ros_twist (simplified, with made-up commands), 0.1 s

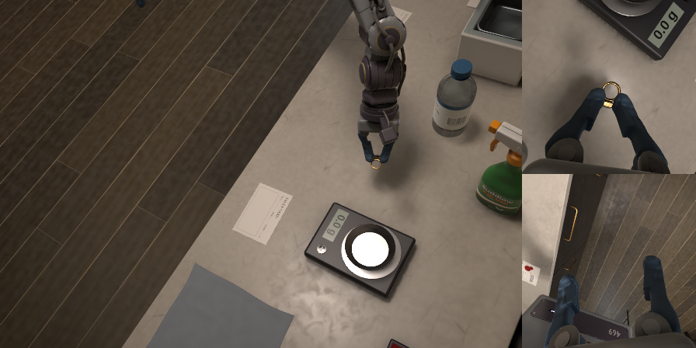R 308 12 330, 2 12 -99, 61 -79 -8, 72. L 338 497 95, 38 15 -91, 36 -93 0, 10. Base. Camera 793 718 926, -32 -42 -85, -53 82 -21

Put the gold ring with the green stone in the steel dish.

right_twist: {linear: {x: 0.000, y: 0.000, z: 0.000}, angular: {x: 0.00, y: 0.00, z: 0.00}}
right_gripper: {position: 0.072}
left_twist: {linear: {x: 0.207, y: 0.083, z: 0.001}, angular: {x: 0.04, y: -0.02, z: 0.43}}
left_gripper: {position: 0.000}
cmd_vel: {linear: {x: 0.000, y: 0.000}, angular: {z: 0.00}}
